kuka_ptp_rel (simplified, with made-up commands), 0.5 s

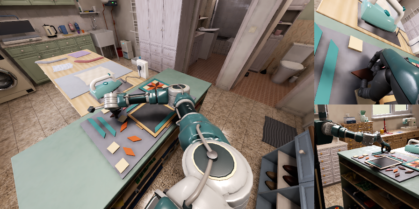R joints 68 50 -80 96 39 -74 76, 621 -226 38, 0 -1 -100, 92 -39 0, 17, tips 18 24 107, 17 67 108, 7 44 65, -9 41 57, -21 40 52. Torso joints 730. Base. Head -48 44. Camera 109 -65 575, 48 -54 -70, -75 -66 0

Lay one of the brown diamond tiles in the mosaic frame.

PTP_REL {A1 -4.33, A2 20.64, A3 1.23, A4 16.25, A5 4.04, A6 11.63, A7 -11.31}
GRIP(2.0)
SET_middle({middle_x 0.0, middle_y 0.8, middle_z -2.4})
SET_ring({ring_x -0.7, ring_y 2.4, ring_z -1.1})
SET_little({little_x -0.8, little_y 1.7, little_z -1.5})
